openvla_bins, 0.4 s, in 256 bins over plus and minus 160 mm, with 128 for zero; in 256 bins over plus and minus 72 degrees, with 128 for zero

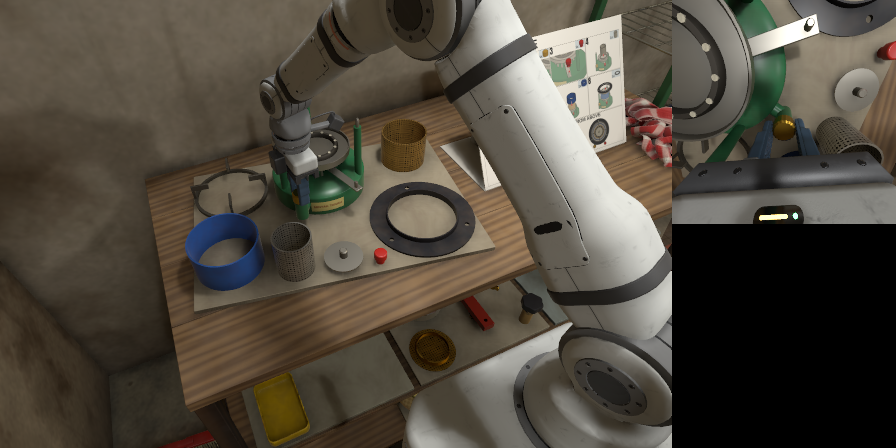R -73 -62 898, 5 69 72, 47 62 -63, 30. Base. Camera 697, -5 -69 -72

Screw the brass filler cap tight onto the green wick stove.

128 128 129 132 184 186 54 128 128 128
